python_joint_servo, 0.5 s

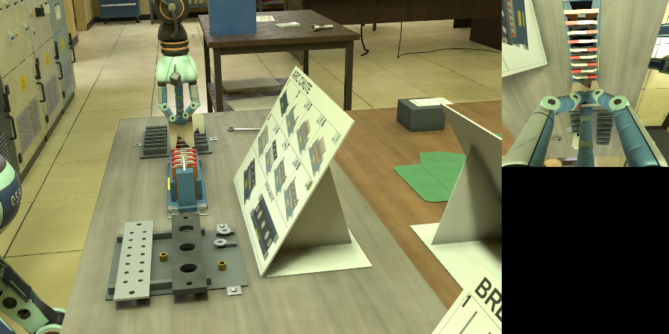R joints -1 20 108 2 45 -148, 451 18 154, 0 3 -100, -84 54 2, 0, tips 0 -7 146, 6 2 144, -9 6 147. Torso joints 283. Base. Camera 448 -1238 530, 12 92 -37, 99 -14 -3
arm.servo_j([-0.022, 0.349, 1.883, 0.036, 0.784, -2.575])
arm.gripper.move(0.000)
arm.move_thumb(0.000, -0.007, 0.146)
arm.move_index(0.006, 0.002, 0.144)
arm.move_middle(-0.009, 0.006, 0.147)
torso.move(0.283)
base.move(0.000, 0.000, 0.000)

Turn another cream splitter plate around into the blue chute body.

arm.servo_j([-0.010, 0.411, 1.897, 0.074, 0.718, -2.582])
arm.gripper.move(0.014)
arm.move_thumb(0.000, 0.010, 0.135)
arm.move_index(-0.015, -0.009, 0.129)
arm.move_middle(0.015, -0.008, 0.129)
